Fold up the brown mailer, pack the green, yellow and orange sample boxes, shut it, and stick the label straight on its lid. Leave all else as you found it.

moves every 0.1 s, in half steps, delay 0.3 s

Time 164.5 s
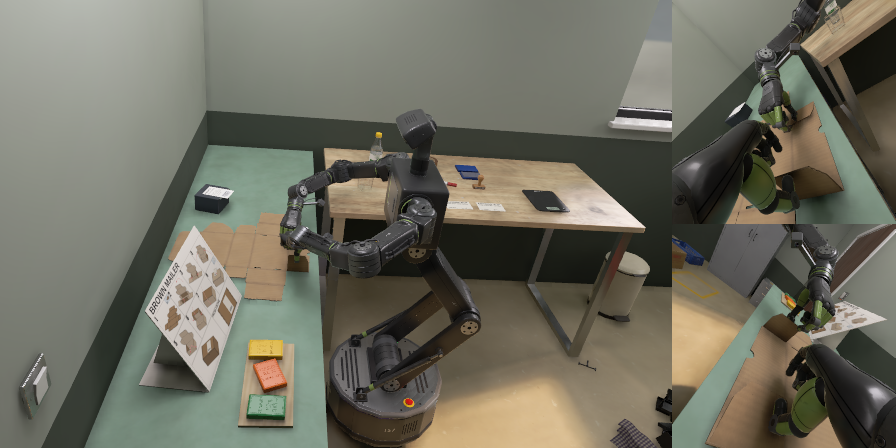C530 R482779688496595470492470405021t516522607i517572608m506543574r490540566l479539560e527738785 L484768659493597524525525406022t516480606i517428608m506456574r490459563l478460557e536707568

Rt499495503 L496538534506500502500r500500502l501500501
L499542528506500502500
Ri499504500 L501544524504500500500t500499500
Rt498491503i499509500 L503534520i499495501
R502504496t498489504i498513501 L505516512i499494501
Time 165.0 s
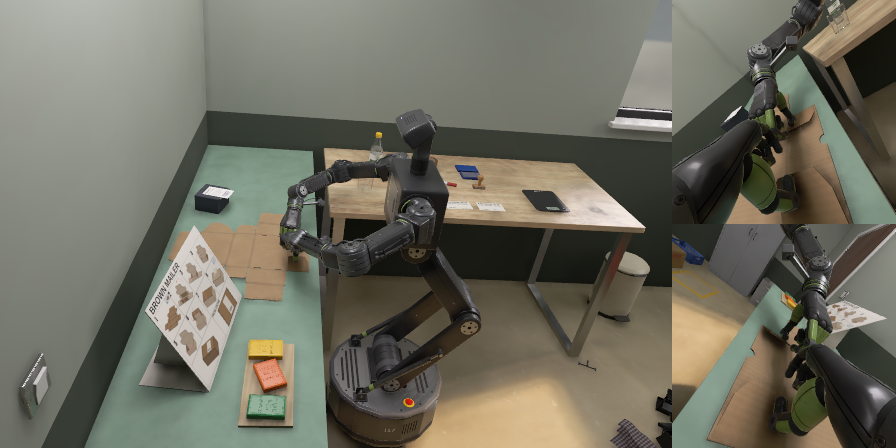C530 R482779689496595470492470405014t517525606i517565607m506543574r490540566l479539560e528738786 L483776668491595529525531408020t517479606i517431607m506456574r490459566l479460559e531714573

R499474514502498498500t498488504i498516501e498480510 L508482490490504498500i499494501
R496440540506498498500t499487503i498517500e499456524 L510448466486504497500i499494500
R495418562512500499500i499510500 L509424442482502497500t500501500i500497500
R501422566516500499500t501502498i500498500e503468518 L511422434480500495500i500501500e529432471
R502448542t501507498i500494501e503468518 L510450456e515456483
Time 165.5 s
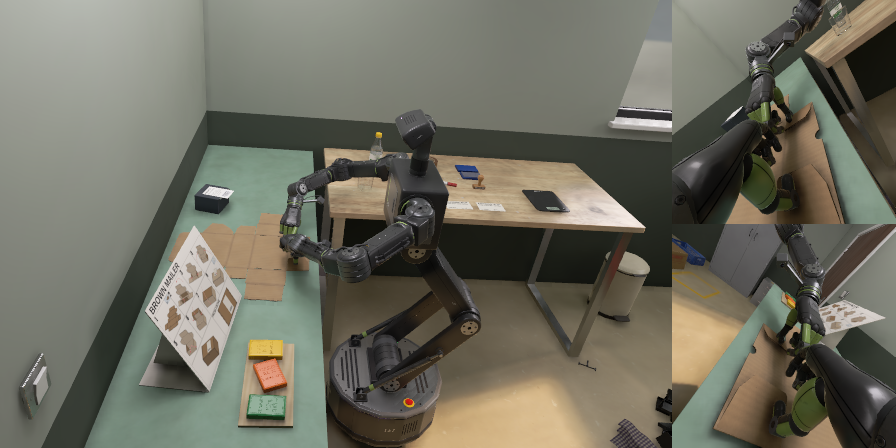C530 R481773694498596472492472404030t515515609i516577608m506543574r490540566l479539560e528734788 L483773666492595529525530408022t517478606i516425608m506456574r490459566l479460559e533712571

Rt501507497i501493500 L505482484i500503500
hold
R500500500
Rt500501500
hold
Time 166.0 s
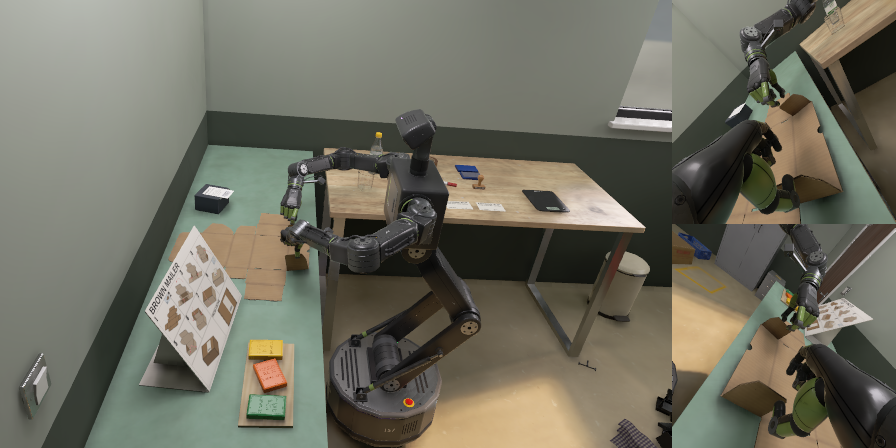C530 R480763703498598479492479403023t516520606i517573608m506543574r490540566l479539560e529727793 L484763656494598521525521406022t517479606i516427608m506456574r490459566l479460559e538703567

hold
R504498500 L502498502
L502498502
hold
hold
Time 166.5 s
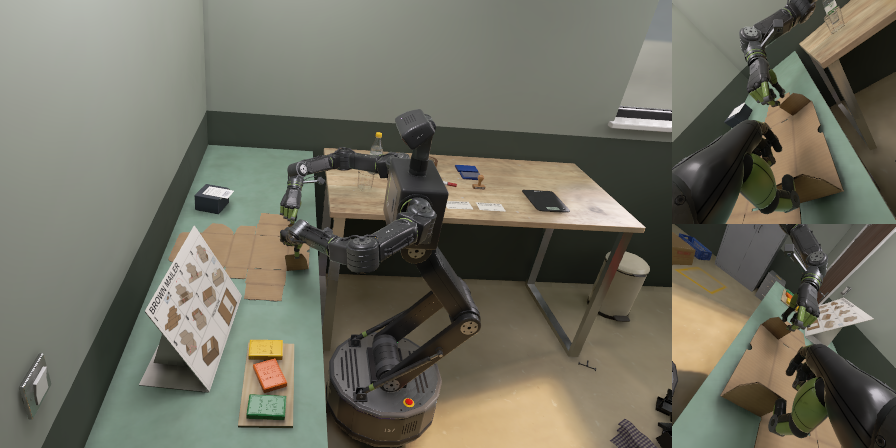C530 R481763703498598479492479403022t516521606i517573607m506543574r490540566l479539560e529726793 L484763656495598521525521406022t517479606i516427608m506456574r490459566l479460559e538703567

R469498517500506500500 L469498479
R434498533500512500500 L434498457500498500500
R420498538500514500500 L418498448500498500500
R420500538500514500500 L418498450e479514519
R424502537502516502500 L422498450500498500500e471510527
R424506533502516502500 L422500452500496502500
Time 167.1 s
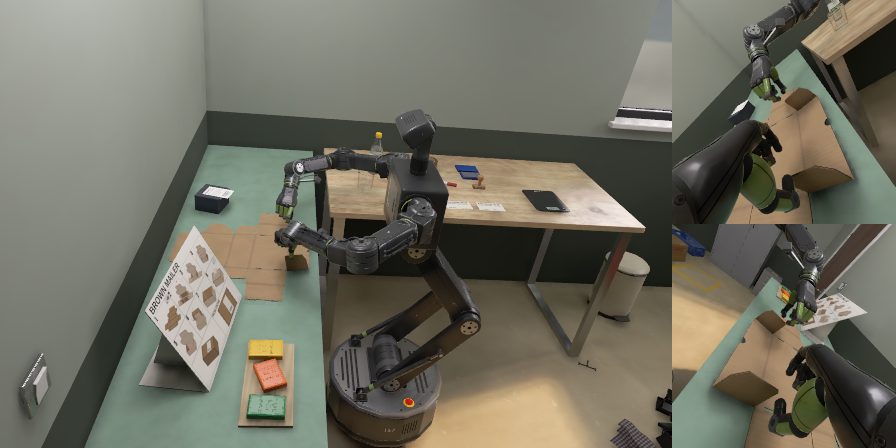C530 R471763708497598479486479403022t516521606i517573607m506543574r490540566l479539560e527727791 L475763650495598520526521406022t517479606i516427608m506456574r490459566l479460559e536707569

R425518527500514502500 L424514463500492502500
R425530519500512502500 L421530474498488500500
R427538515500512500500e466504448 L419540480498486500500
R427538515500512500500 L421540480500486502500
R435532513502512502500 L431536483500488502500
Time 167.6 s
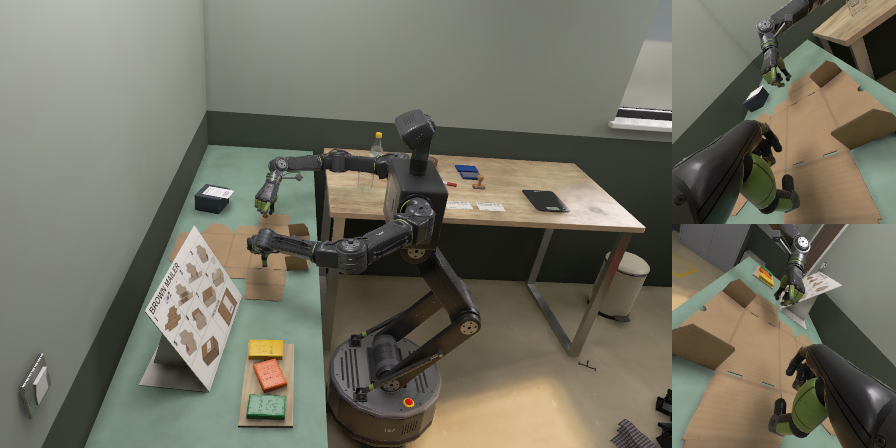C530 R449766716494598480473479406022t516521606i517573607m506543574r490540566l479539560e521728783 L453766638494598520530521407022t517479606i516427608m506456574r490459566l479460559e527712578

R446526510502510502500 L443532485498488502500
R456520510500510502500 L452522488498490502500
R478512505 L474510493
R496502502 L494502498
hold
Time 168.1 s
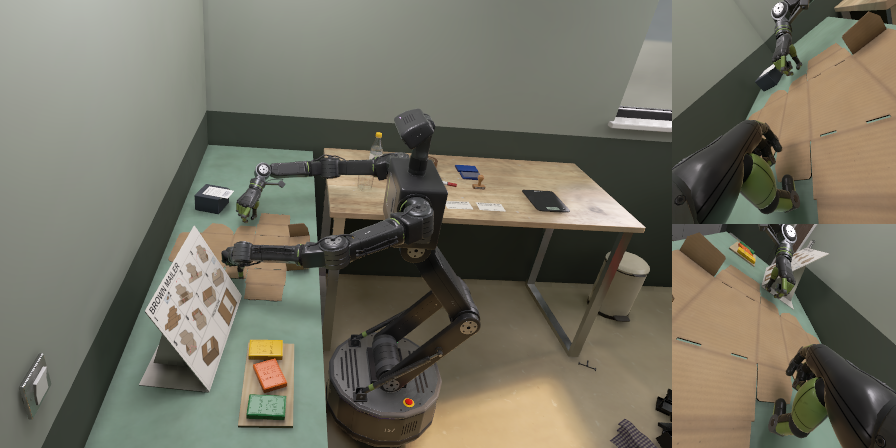C530 R431776720493598480464479409022t516521606i517573607m506543574r490540566l479539560e512728768 L433776633492598519541521411022t517479606i516427608m506456574r490459566l479460559e516720596

hold
hold
L504498500
R502500498
hold
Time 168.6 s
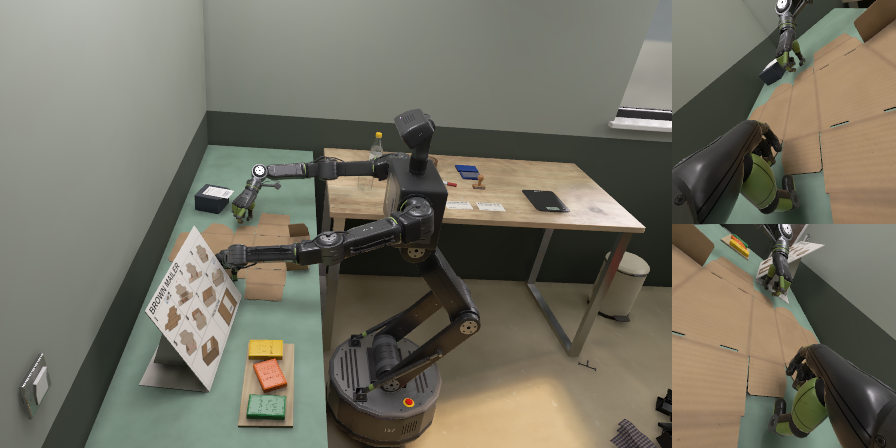C530 R429777720492598481463479410022t516521606i517573607m506543574r490540566l479539560e512728767 L431777633491598519541521411022t517479606i516427608m506456574r490459566l479460559e515720599

hold
R504500500 L504500500
R502512498502500500500 L504512500500498500500
R500524496 L506526502
R500524496 L504526502
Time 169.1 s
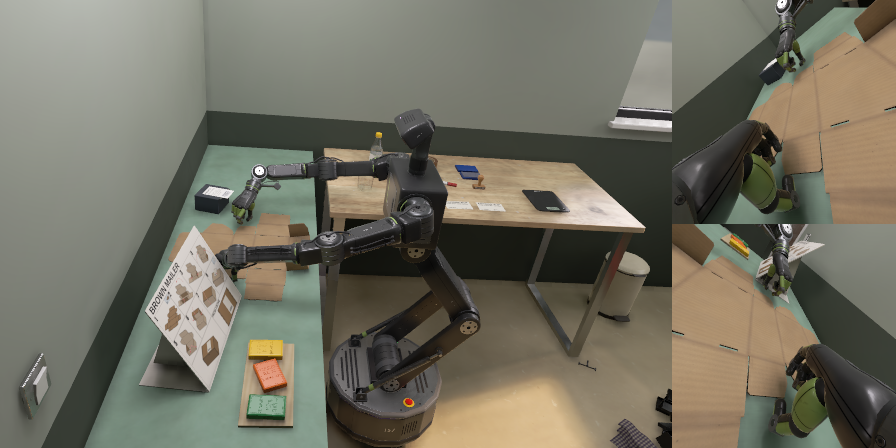C530 R429777720492598481463479410022t516521606i517573607m506543574r490540566l479539560e512728766 L430777633491598519541521411022t517479606i516427608m506456574r490459566l479460559e515720599

R502516494 L504518506
R504506490 L505508512
R505506484 L505508518
R503506480 L503506520
R503502480 L503504520502500500500t501499501
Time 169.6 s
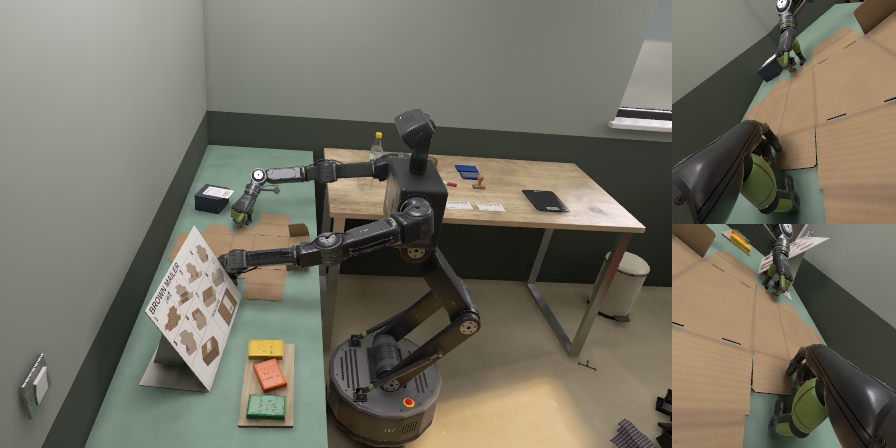C530 R428782719492598481463480410022t516521606i517573607m506543574r490540566l479539560e511730763 L430782633491598518542521412022t516479606i516427608m506456574r490459566l479460559e515723602

R503498484t502500501 L503498516
R503492486t503502500 L503492514t502498501
R503484486 L503484514
R505474484 L505476516t503497500
R507462480t503504498 L507464522t504495499
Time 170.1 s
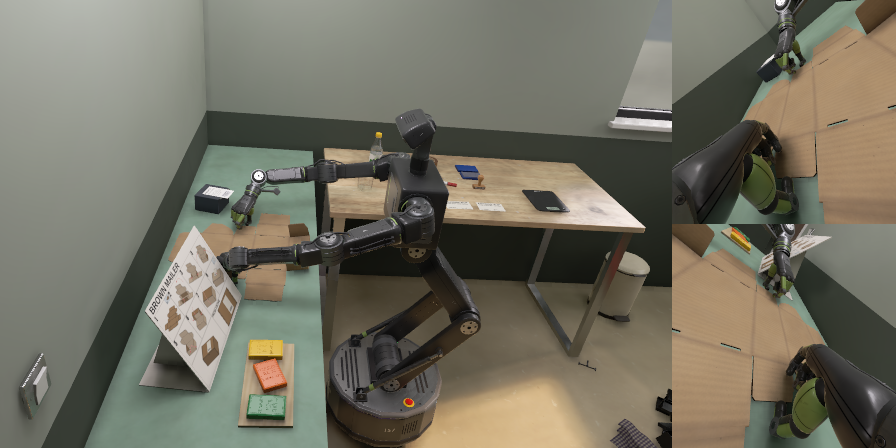C530 R428782717492598482462481409024t515519607i517573607m506543574r490540566l479539560e511730762 L430782636491598518543520412024t515481607i516427608m506456574r490459566l479460559e515723601

R507454472t504505498 L507456528t504494498
R508454462t504506498 L506454538t505492497
R506460452e491482488 L504460548t505491497
R507470444496498500500t505506499e491486484 L503470558t506491497
R507482440494498502500t505506499 L503482564504500500500
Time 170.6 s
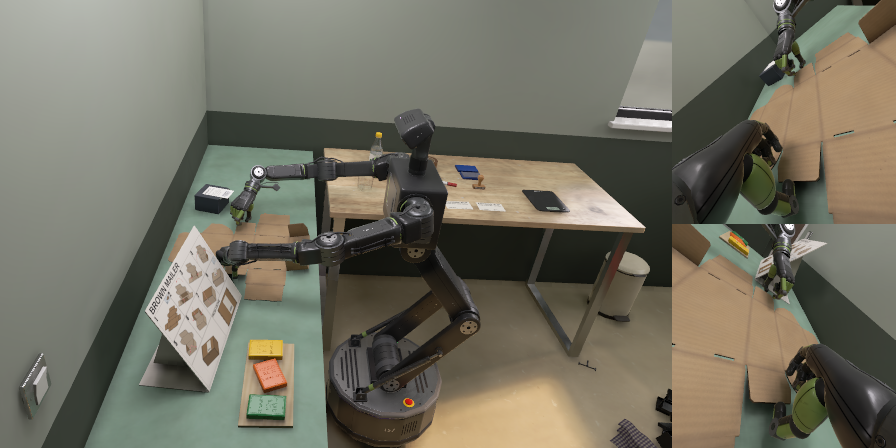C530 R428774715492598482462480409025t515518607i517573607m506543574r490540566l479539560e511727764 L430774638490598518543521412026t514483608i516427608m506456574r490459566l479460559e516718597

R505500438494500502500 L503500564506500502500t505495499
R505512438494502502500t503501501 L503512562506500502500
R507524444496500502500t501497502 L504524554506500502500t502503502e493518526
R506530452496500504500t500496502 L504528550506500504500t500504502e493520526
R506530458494500504500t499496501 L504532542506500504500t499504502e493524528
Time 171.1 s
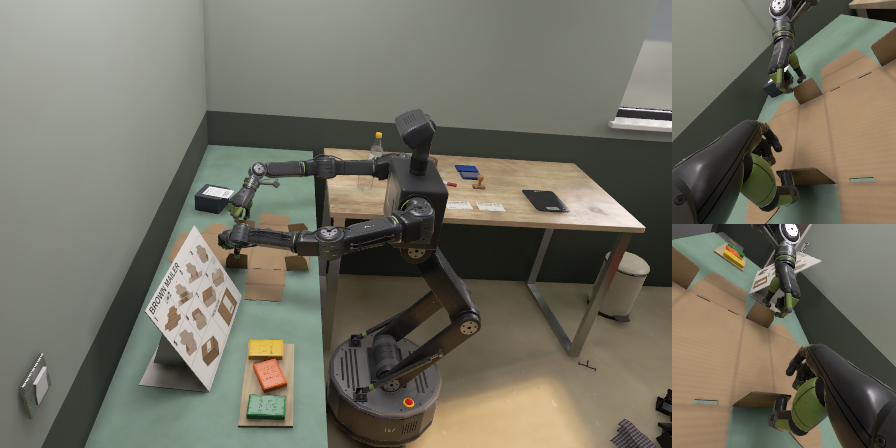C530 R428767700491597478463476410016t519527604i517573607m506543574r490540566l479539560e509725759 L430768652490597521542524413015t519472603i516427608m506456574r490459566l479460559e514717601

R508534464494500504500t499497501 L504534536506500504500t498504502
R505536474494500504500t498497501 L503534526506500502500
R503534478 L503534522506500502500t498503501
R503520488496502502500t498499501 L503522512
R504504496500500500500 L506504504t498502501
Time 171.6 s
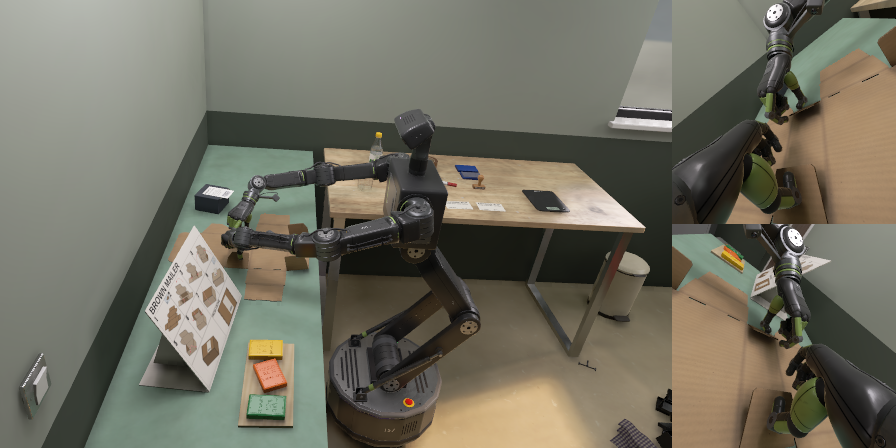C530 R429776689489596474464471411021t519522606i517573607m506543574r490540566l479539560e509732753 L430777664487596526541529414020t519478606i516427608m506456574r490459566l479460559e513723607

R501474518504498498500 L505476484496502498500
R500438542508500496500t500498501i500502500 L504440458492502498500i500498500
R501416564512500495500e496442544 L505416436488500495500i500499500
R505418566514500495500 L509418432486500493500
R504446544t500501499 L508448456490500496500t500499500
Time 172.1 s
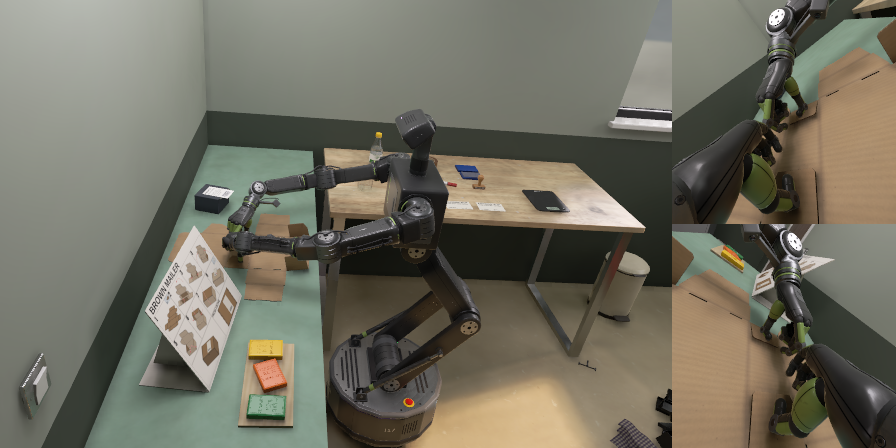C530 R429776690489596474464471411022t516521607i517572607m506543574r490540566l479539560e509730756 L430776663488596527542529414022t517479607i517428608m506456574r490459566l479460559e514721604

R503482516504500498500 L505482486
hold
hold
hold
L504496500
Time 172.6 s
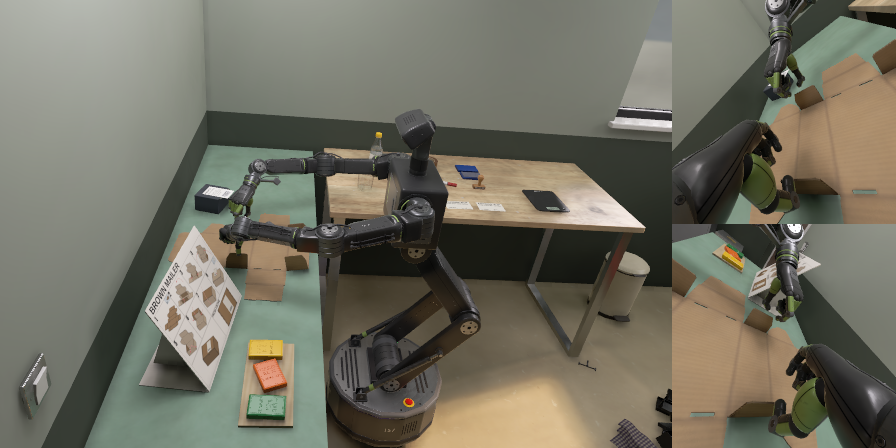C530 R429763701492598481463480409022t516521606i517573607m506543574r490540566l479539560e508722761 L430763652491598519542521412022t516479607i517427608m506456574r490459566l479460559e514713599

hold
R504494500
hold
hold
hold
